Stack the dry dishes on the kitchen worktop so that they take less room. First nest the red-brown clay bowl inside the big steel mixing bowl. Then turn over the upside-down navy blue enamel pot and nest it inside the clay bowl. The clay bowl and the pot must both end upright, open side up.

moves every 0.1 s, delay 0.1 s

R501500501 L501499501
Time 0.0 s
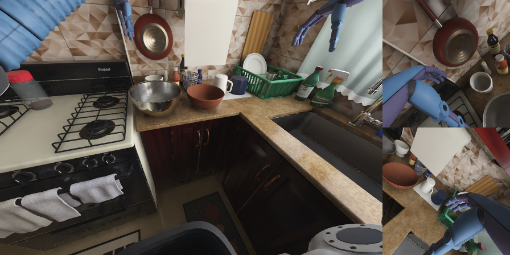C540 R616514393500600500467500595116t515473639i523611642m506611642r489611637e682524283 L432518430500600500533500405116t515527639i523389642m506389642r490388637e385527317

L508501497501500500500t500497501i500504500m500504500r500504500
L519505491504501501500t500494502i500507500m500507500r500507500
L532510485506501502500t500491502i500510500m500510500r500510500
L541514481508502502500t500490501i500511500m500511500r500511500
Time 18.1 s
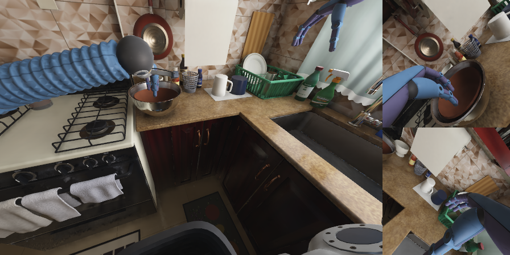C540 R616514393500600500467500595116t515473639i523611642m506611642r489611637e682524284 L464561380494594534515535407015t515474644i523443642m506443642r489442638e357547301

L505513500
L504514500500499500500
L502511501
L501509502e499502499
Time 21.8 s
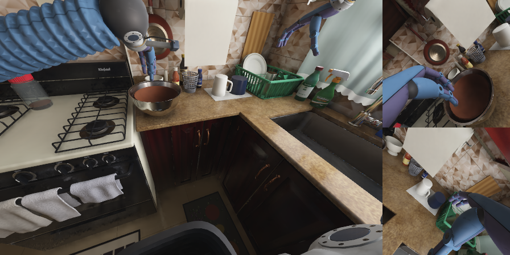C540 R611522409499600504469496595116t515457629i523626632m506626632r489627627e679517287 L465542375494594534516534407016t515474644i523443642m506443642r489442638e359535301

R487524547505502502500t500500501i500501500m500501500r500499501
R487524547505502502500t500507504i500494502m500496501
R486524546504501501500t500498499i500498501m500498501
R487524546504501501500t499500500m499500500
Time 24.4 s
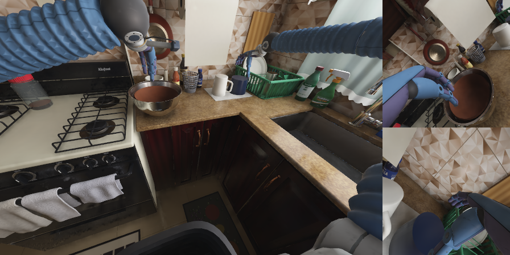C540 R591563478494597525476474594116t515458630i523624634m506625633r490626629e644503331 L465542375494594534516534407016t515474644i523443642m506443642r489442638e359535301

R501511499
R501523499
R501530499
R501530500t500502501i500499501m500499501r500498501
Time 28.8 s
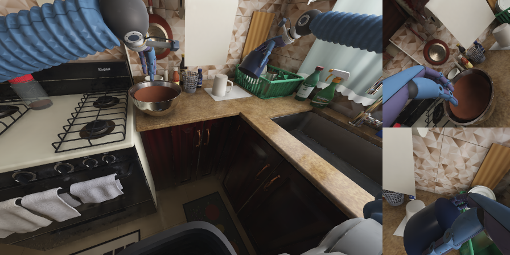C540 R594541446450586498496500600116t516477640i523608642m506609642r489604638e665512311 L465542375494594534516534407016t515474644i523443642m506443642r489442638e359535301

R498496482490504515500
R496497483490504515500t501536507r501494501
R495498484489504516500
R493499485489504516500 L506498504499499498500t500504500i500496500m500496500r501497500
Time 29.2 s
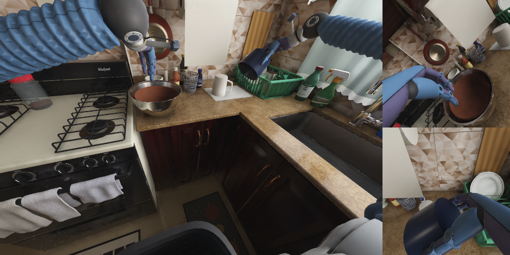C540 R591539438431572490501515599116t515477640i523608642m505609642r489604638e670518307 L465542375494594534516534407016t515474644i523443642m506443642r489442638e359535301

R491500486490503515500 L514496511499498494500t500507500i500493500m500492500r501493500
R490501487490503515500 L523493518498498489500t500510500i500490500m500490500r500490500
R489502488490504515500 L531491524497497485500t500509500i500491500m500491500r500491500
R488503489490504516500 L534491527497496483500r500495500e524509520
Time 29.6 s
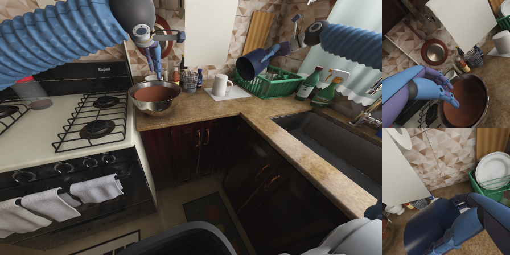C540 R585539431416552484501530595116t515477640i523608642m505609642r489604638e673526305 L472541380504595531522529407032t515482644i523435642m506435642r490434638e363537305

R488503489489504516500 L536491527497497483500
R488503488489504515500t500535507 L535491527497497483500
R487502488490504515500 L536490527498496483500
R487503487490504516500 L536491527498496482500e529512518
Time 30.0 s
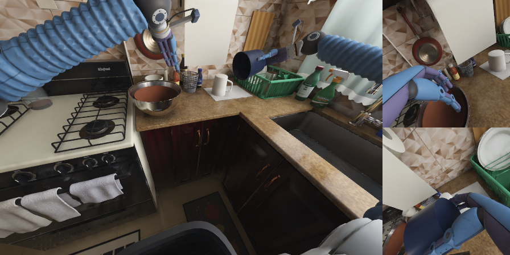C540 R579539426406529484498545590116t514477640i523608642m505609642r489604638e676534302 L489537391527592527533517407040t514486644i523431642m506431642r490430638e375541314

R487503487490504516500 L536492527497496482500
R487502487490504515500 L536492527497497483500
R486503488490504515500t503535507i498478503 L536492527498497483500
R486502488490504516500 L536492527498496482500e530513514
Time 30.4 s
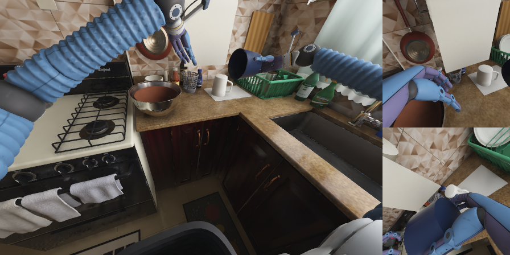C540 R572539421401505487492556582116t514477640i523608642m505609642r489605638e679544299 L505533403549584525541503409040t514486644i523431642m506431642r490430638e388547322

R486502487490504516500 L536492527497496482500
R486503486489504515500 L536493526497496483500
R486503486489504515500 L535493525498496484500
R486502487490503515500 L529495521498497486500
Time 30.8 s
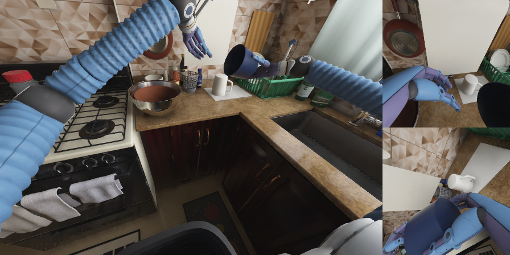C540 R566539415402481494483566573116t515477640i523608642m505609642r489604638e681554295 L521529414567570524545488411040t514486644i523431642m506431642r490430638e402552328

R486502488491503514500 L521496516499498490500e518507505
R488502490493503511500 L512496509500498494500e509502502
R491501492494502508500 L505498503500499497500
R496500496496501505500
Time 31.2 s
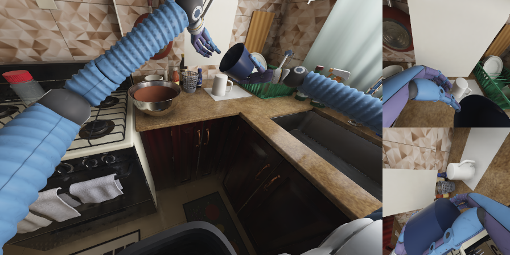C540 R560539411407462502473570566116t515477640i523608642m505609642r489604638e682563293 L529527420575561525545480413040t514486644i523431642m506431642r490430638e411556331

R499500499
hold
hold
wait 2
R499499501 L500499500
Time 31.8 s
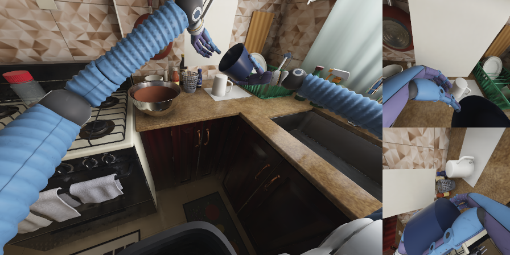C540 R559539410409460504471571564116t515477640i523608642m505609642r489604638e682564292 L529527420575561525545480413040t514486644i523431642m506431642r490430638e411556331

hold
Rt502534507
hold
hold
L509505503t500498500i500502500m500503500r500502500
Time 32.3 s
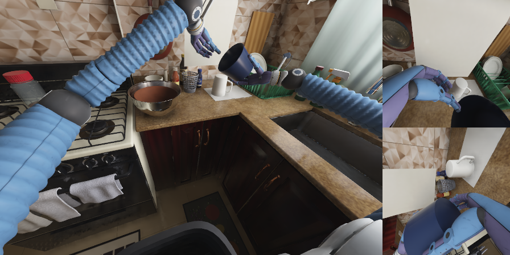C540 R559539410408460504471571564116t515477640i523608642m505609642r489604638e682564293 L529527420575561525545480413040t514486644i523431642m506431642r490430638e411556331

L518510504500500501500t500496500i500502499m500502499r500505500e508494502
L523513505t501484501i499508498m500504499r500506500e505484501
L522511504t500498500i500503500m500502500r500502500e503480500
L519512503t500498500i500503501m500504501r500503500e503481500
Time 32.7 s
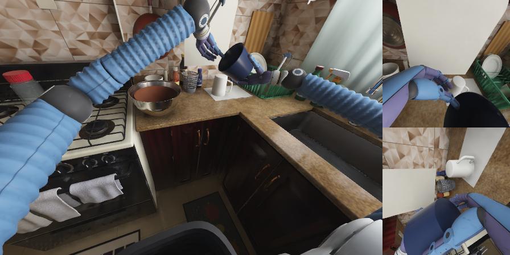C540 R559539410408460504471571564116t515477640i523608642m505609642r489604638e682564292 L536532422575561525545480413027t515477645i522436641m506434641r490436638e413553331

Rt501533507 L517511503t500502499i501502501m500504500r500503500e501480499
L515510503t500492500i500503499m500501499e502480499
L513508503t501478500i499510497m500504498e503481499
L508504501t500497500i500501500m500501500e501487499
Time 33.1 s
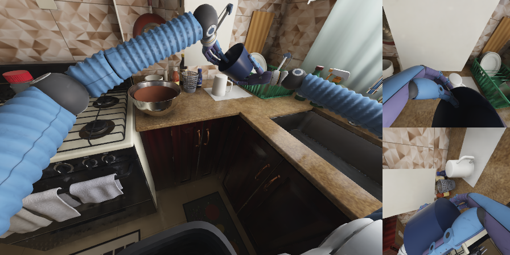C540 R559539410408460504471571564116t515477640i523608642m505609642r489604638e682564292 L543537423575561525545480413021t515475645i523439641m506437641r490438638e414545331

Lt500508499
Lt500514499
L500499501t500504500i500500501m500500501r500502500
Li500504501m500504501r500505500
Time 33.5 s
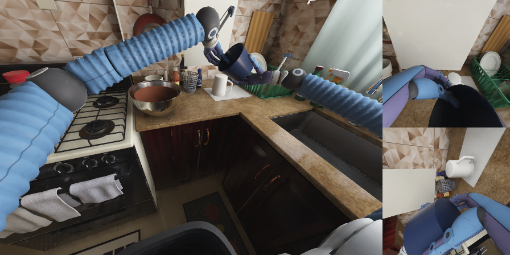C540 R559539410408460504472571564116t515477640i523608642m505609642r489604638e682564292 L544537423575561525545480413024t515478644i523440642m506439642r490439638e415542331

Lt500499500r500505500
Lt500501500i500506500m500505500r500505500
Li500506500m500506500r500505500
Li500506500m500506500r500505500
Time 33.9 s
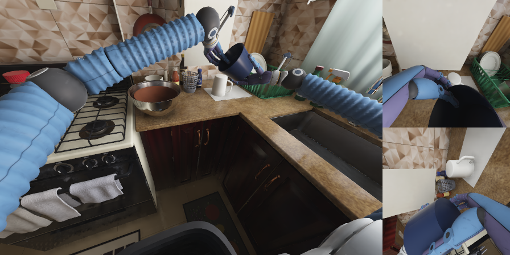C540 R559539410408460504471571564116t515477640i523608642m505609642r489604638e682564293 L544538423575561525545480413018t515478645i523445643m506443643r490445638e415542331

Li500506500m500506500r500505500
Li500506500m500506500r500505500
Rt500532507i498477503m501485501 Li500505500m500506500r500505500
Lt500496500i499503499m500501499r500504500
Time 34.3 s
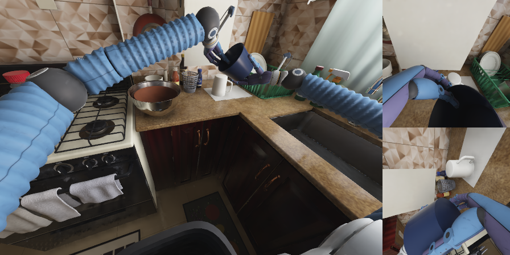C540 R559539410408460504471571564116t515477640i523608642m505609642r489604638e682564293 L544537423575561525545480413011t515478645i523453643m506451643r490451638e415542331

Lt501484500i498507496m500503497r500505500
Lt502470498i497513493m500506496
Lt502463495i496517490m500509495
Li495518490m499510495r500506497
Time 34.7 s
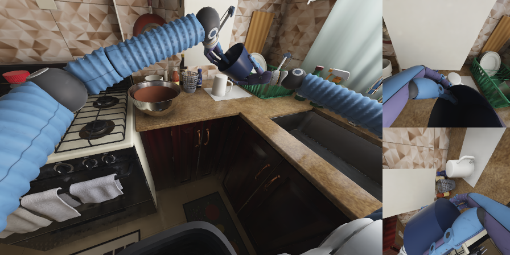C540 R559539410408460504472571564116t514476640i522607642m506608643r489604638e682564293 L544538423575561525545481413001t515469645i523455642m506452642r490456638e415542331

L500499501500500500500t502468494i495521489m499513494r500507496
hold
Lt503468494
R501499500501500501500t501524506i498483502m501489500r501496500
Rt500508502i499494501m500496500r500499500
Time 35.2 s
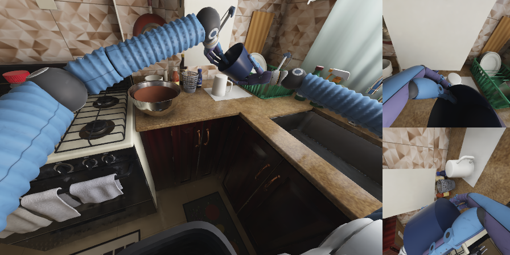C540 R559539410408460504472572564116t514476640i522607642m506608643r489604638e682563293 L544538423574561526546481413000t514468645i521455642m506454642r489457637e415542331

Rt499500500i500500501m500501500r500501500
Rt499499500i500501500
Rm500501500r500502500
Rt500499500i500501500m500501500
